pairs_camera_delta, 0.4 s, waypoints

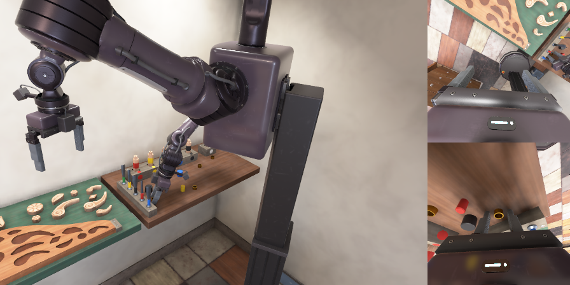R -254 237 1199, -42 85 31, 25 44 -86, 39. L -383 32 704, -9 90 43, 36 -37 86, 110. Base. Camera 765, 9 -90 -43

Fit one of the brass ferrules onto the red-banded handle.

R: position x=+0 y=+0 z=+0 rotation rx=+0.0 ry=+0.5 rz=+0.2 grip=-29 | L: position x=+0 y=+0 z=+0 rotation rx=+0.0 ry=+0.0 rz=+0.1 | base forward=+0 left=+0 turn_left=+0.0
